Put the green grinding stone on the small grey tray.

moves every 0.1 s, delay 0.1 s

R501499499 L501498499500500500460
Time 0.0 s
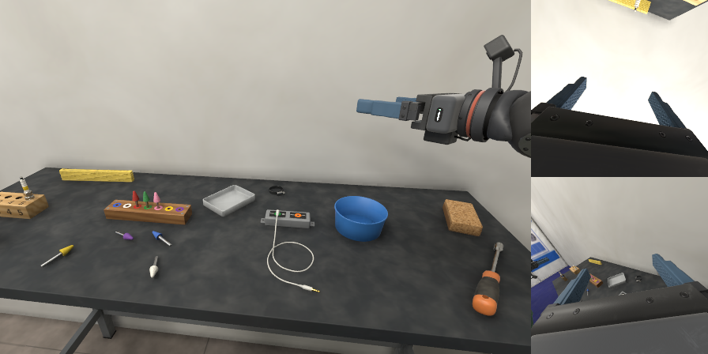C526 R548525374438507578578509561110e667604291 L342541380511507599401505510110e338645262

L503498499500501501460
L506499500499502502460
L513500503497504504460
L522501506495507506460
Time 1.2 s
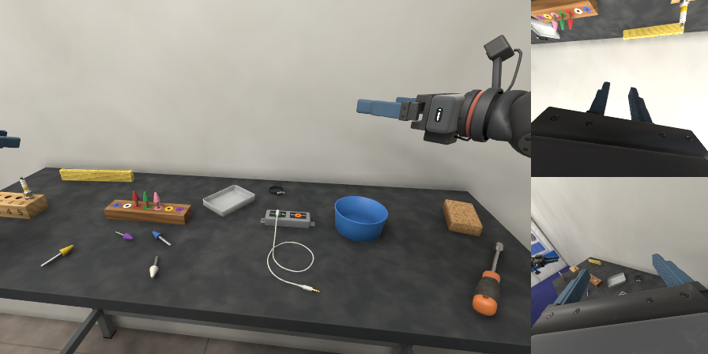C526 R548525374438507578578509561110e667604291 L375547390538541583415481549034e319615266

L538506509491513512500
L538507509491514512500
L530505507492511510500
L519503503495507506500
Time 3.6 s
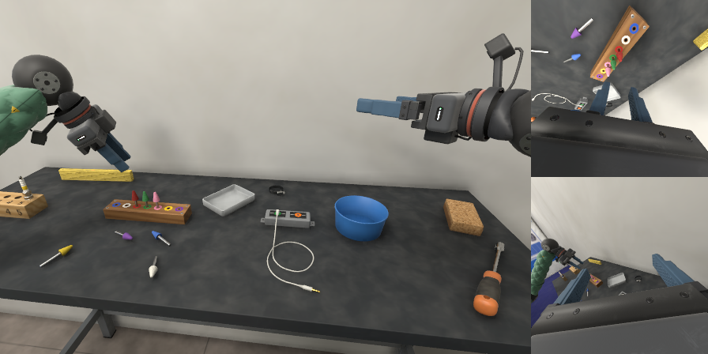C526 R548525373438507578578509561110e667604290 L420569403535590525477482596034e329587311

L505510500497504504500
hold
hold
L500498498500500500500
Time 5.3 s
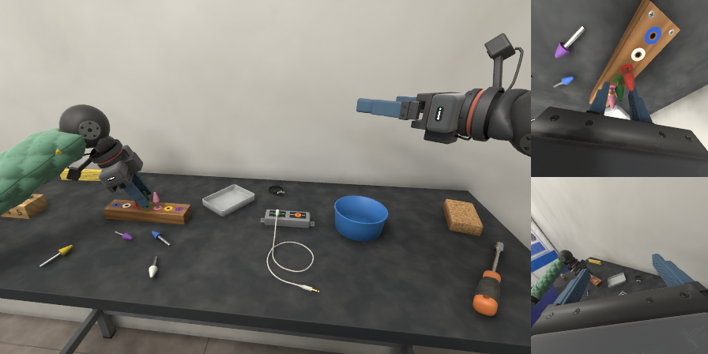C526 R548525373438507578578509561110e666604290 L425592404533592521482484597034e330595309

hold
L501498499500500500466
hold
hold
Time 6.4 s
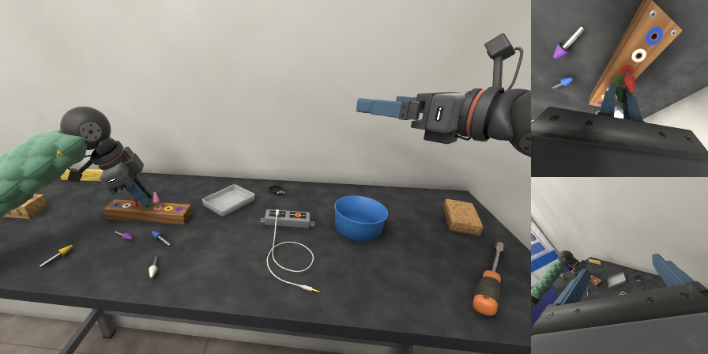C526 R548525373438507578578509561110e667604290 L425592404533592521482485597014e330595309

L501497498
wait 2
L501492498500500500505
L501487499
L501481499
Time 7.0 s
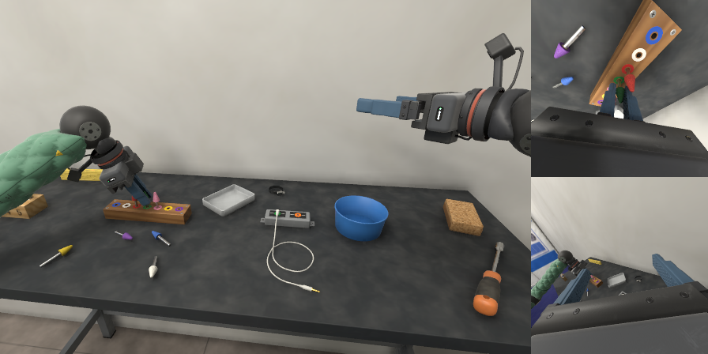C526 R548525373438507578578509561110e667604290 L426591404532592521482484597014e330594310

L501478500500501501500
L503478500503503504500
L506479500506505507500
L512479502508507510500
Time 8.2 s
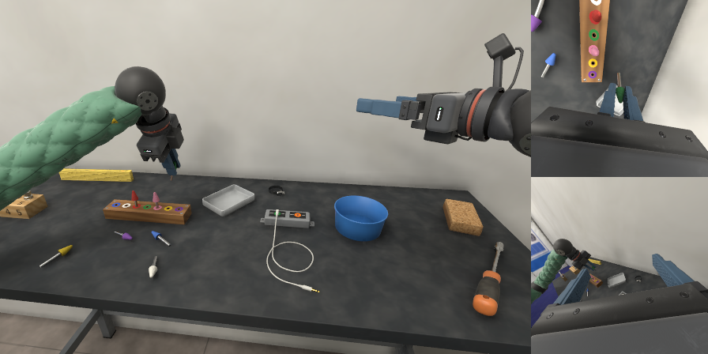C526 R548525373438507578578509561110e666604290 L446574411501592539522462590014e346573336

L532503509501508516500e529463529
L531505508500508515500e530463527
Re498503501 L531507508499508515500e532464525
R500497498 L530508508498509516500e534460524
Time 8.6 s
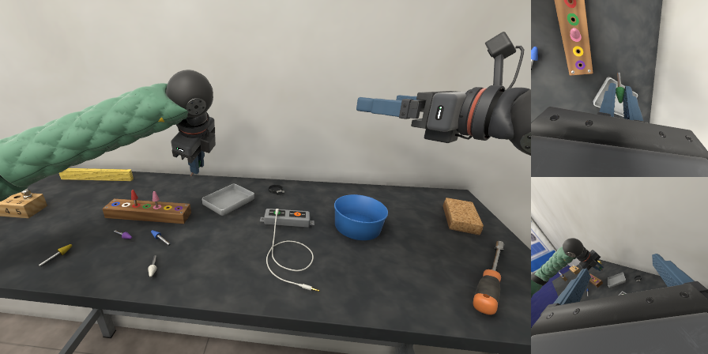C526 R547524373438507578578509561110e666603291 L460575415484590541541469586014e358555346

L528513507496509516500e535461522
L524516506495509515500e534466519
L522519505494509514500e537466518
L515520503494508512500e532473514
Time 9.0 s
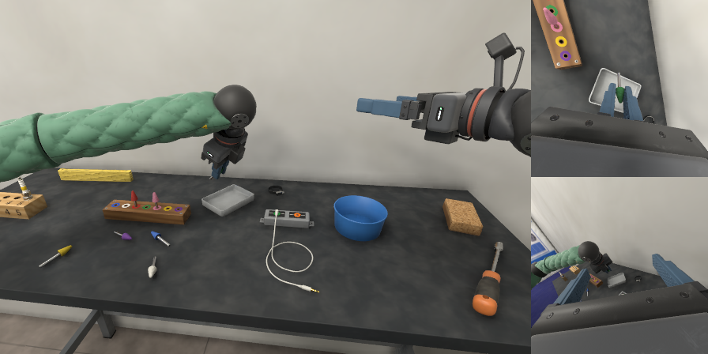C526 R548525373438507578578509561110e666604290 L471583418469587538557485581014e371540354

L509518501494507510500e524488511
L504514500495505507500e517495508
L501509500497503504500e512494505
L499502499
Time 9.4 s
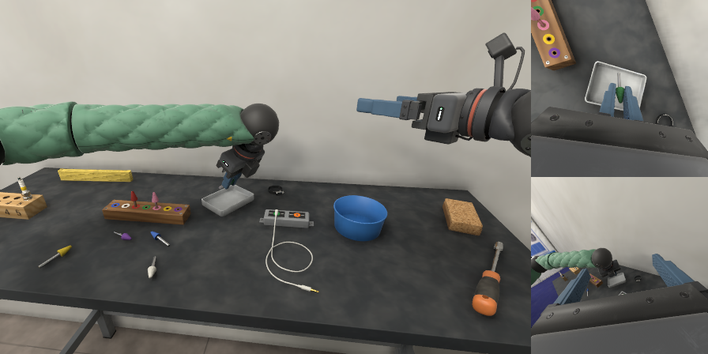C526 R548525373438507578578509561110e666604290 L474590419460585535565499576014e378533356

hold
L499499499500500500500
hold
hold
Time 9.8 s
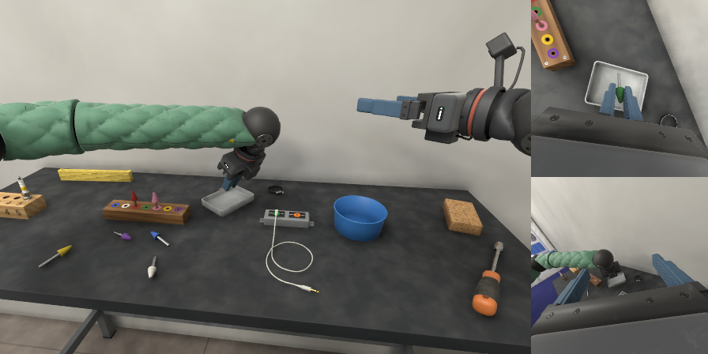C526 R548525373438507578578509561110e666604290 L475591419460585535566500575014e378533356

L499498499
L498498499
L497498499
hold
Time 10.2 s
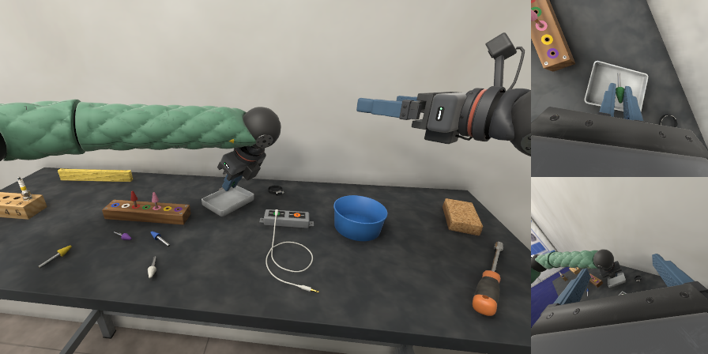C526 R547525373438507578578509561110e666604290 L474591419460585535566500575014e378533356

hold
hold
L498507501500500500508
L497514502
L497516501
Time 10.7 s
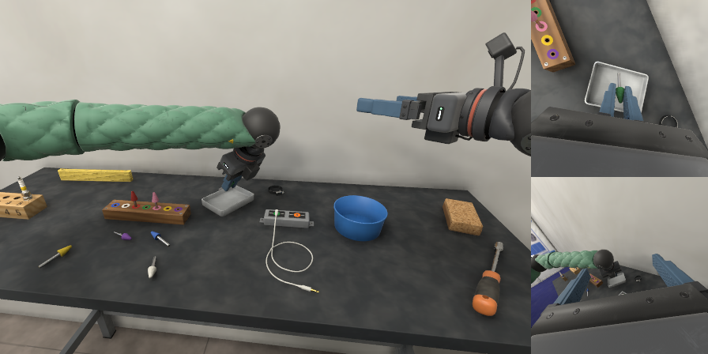C526 R548525373438507578578509561110e666604290 L474593419460585535566500575014e378535356

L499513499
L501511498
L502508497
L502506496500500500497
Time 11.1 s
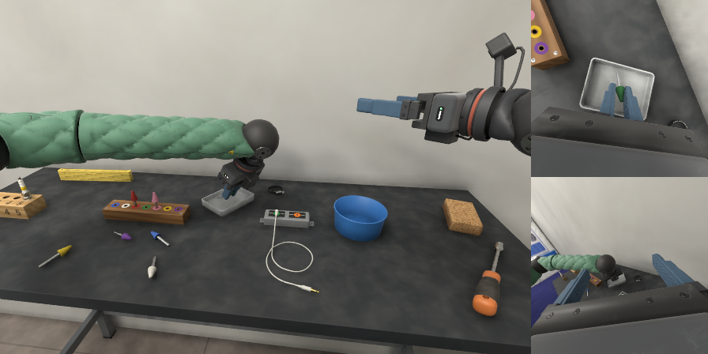C526 R548525373438507578578509561110e666604290 L474599419460585535566500575012e378537357

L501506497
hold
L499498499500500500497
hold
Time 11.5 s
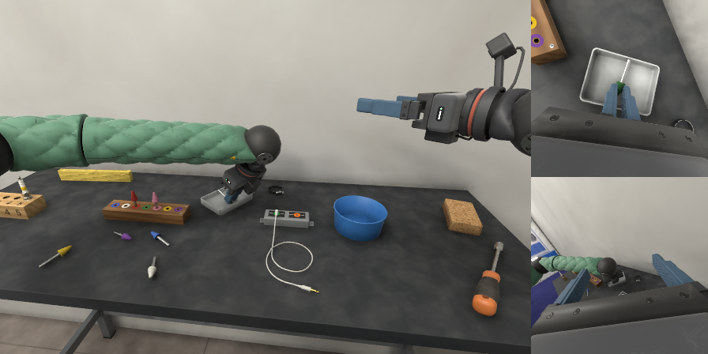C526 R548525373438507578578509561110e666604290 L475600419459585535566501575003e379538357

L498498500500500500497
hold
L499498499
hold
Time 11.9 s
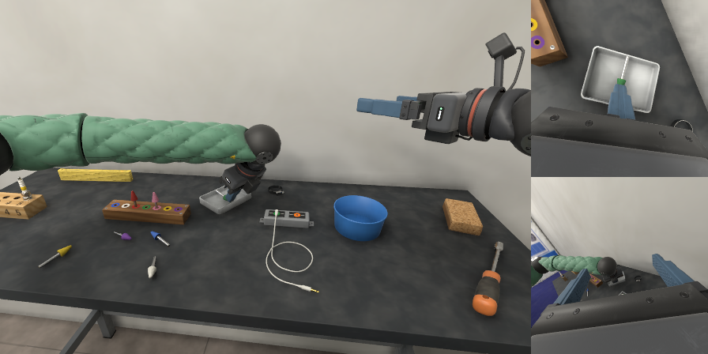C526 R548525373438507578578509561110e666604290 L474600419459585534566501576000e378538357

L500496498500500499528
L500488497
L501478496500500500500
L503468492e506479499
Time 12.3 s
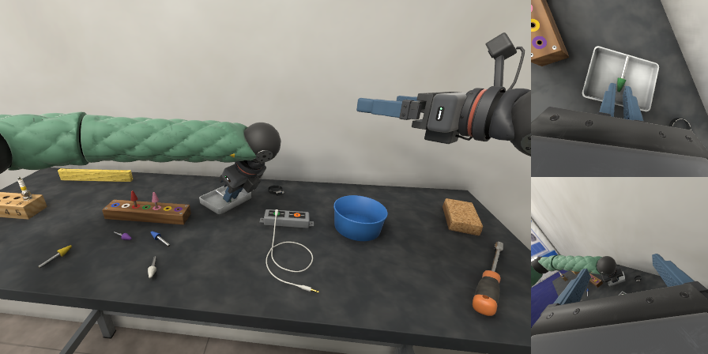C526 R548525373438507578578509561110e666604290 L475597418460585534566500576028e378536357

L504460488500500500540e508465496
L504458485500500500540e507460493
L504461485500500500540e508461492
L503469487500500500540e508473495
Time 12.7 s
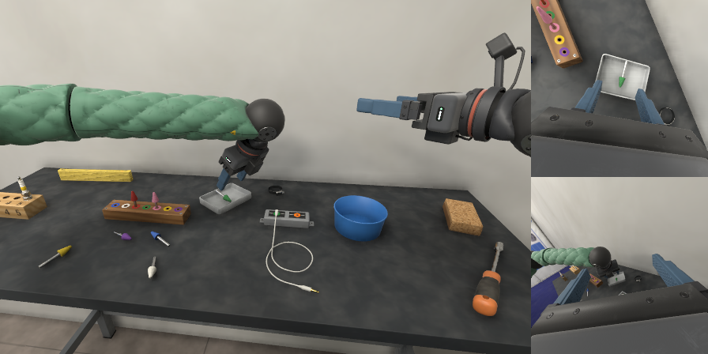C526 R547525373438507578578509561110e666604290 L476581413460585535566501575068e380519353

L501479491500500500536e504488498
L500490495
L499496498
hold
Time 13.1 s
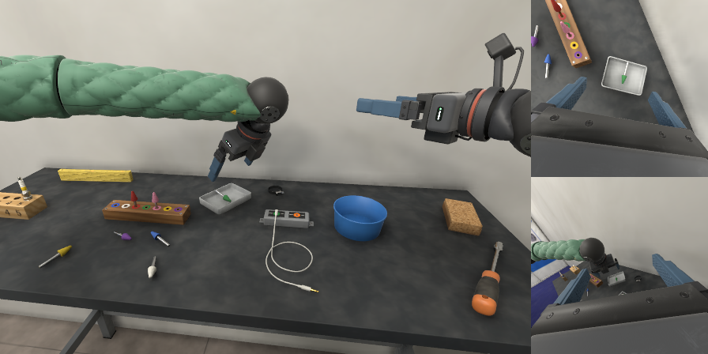C526 R547525373438507578578509561110e666604290 L477574411460585535566500575110e380515352

hold
hold
hold
hold
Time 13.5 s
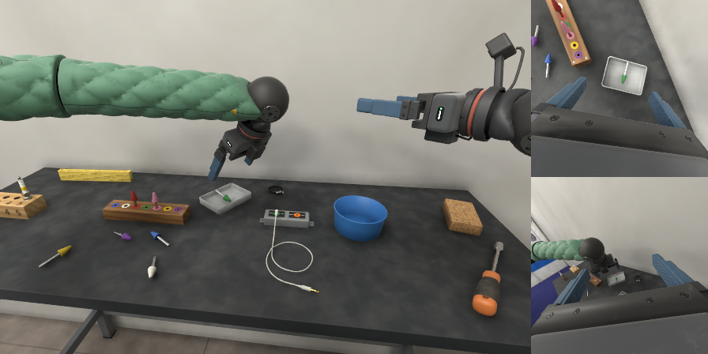C526 R548525373438507578578509561110e666604290 L477574410460585535566501575110e380515352

hold
hold
hold
hold
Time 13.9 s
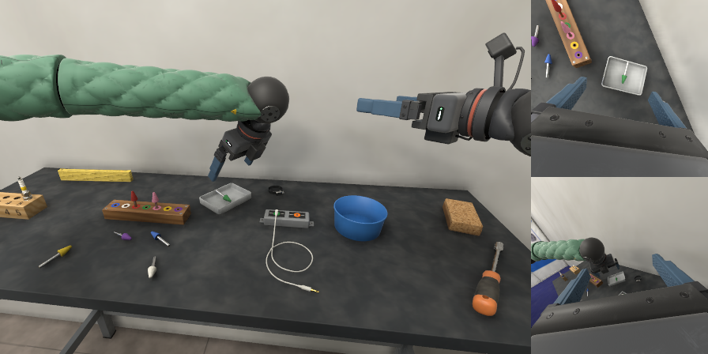C526 R548525373438507578578509561110e666604290 L477574410460585535566501575110e380515352

done
